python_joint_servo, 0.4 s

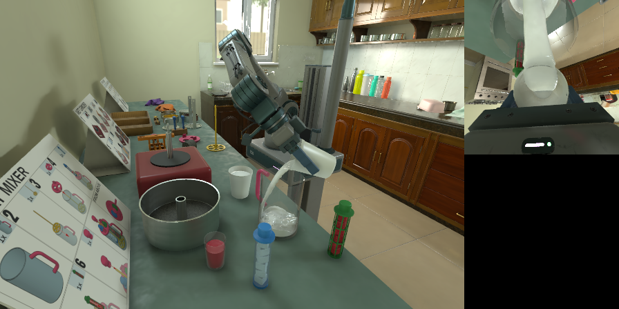R joints -5 45 59 90 9 60 88, 344 470 208, -55 45 -71, -63 -77 -1, 74. Torso joints 505. Base. Camera 769 861 447, -43 -82 -38, -89 46 1
arm.servo_j([-0.089, 0.785, 1.023, 1.578, 0.161, 1.041, 1.536])
arm.gripper.move(0.074)
torso.move(0.505)
base.move(0.000, 0.000, 0.000)

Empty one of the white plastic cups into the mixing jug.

arm.servo_j([0.036, 0.948, 1.129, 1.577, 0.305, 1.073, 1.396])
arm.gripper.move(0.068)
